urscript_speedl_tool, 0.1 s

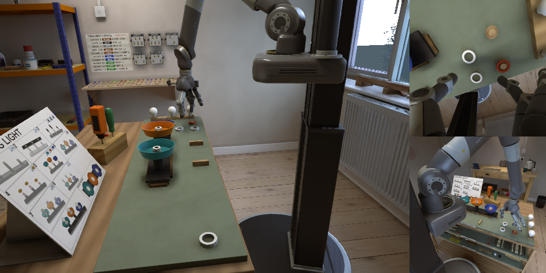R -102 360 1328, -2 100 -4, 35 4 94, 90, tips 0 -58 175, 30 124 157, 0 55 178, -30 124 157. Base. Camera 476, -1 35 94, 100 3 0

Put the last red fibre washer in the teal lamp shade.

speedl(in_tool([0.048, 0.210, 0.054, -0.09, 0.00, 0.85]), a=5)
rq_move(104)
set_thumb([0.000, 0.000, 0.000])
set_index([0.000, 0.000, 0.000])
set_middle([0.000, 0.000, 0.000])
set_ring([0.000, 0.000, 0.000])
set_base([0.000, 0.000, 0.00])
